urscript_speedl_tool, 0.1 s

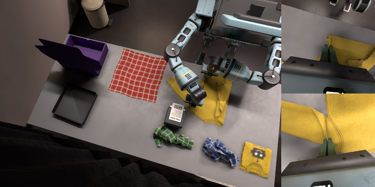R 293 1327 337, 0 100 0, 96 0 -27, 3. L 415 1328 545, -1 100 1, 96 1 -27, 4. Base. Camera 2142, -4 95 30, 100 4 0

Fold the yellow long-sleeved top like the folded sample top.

speedl(in_tool([0.000, 0.021, -0.067, 0.07, 0.01, 0.02]), a=5) # right
rq_move(243) # right
speedl(in_tool([0.002, 0.013, -0.028, 0.11, -0.01, 0.04]), a=5) # left
rq_move(242) # left
set_base([0.000, 0.000, 0.00])
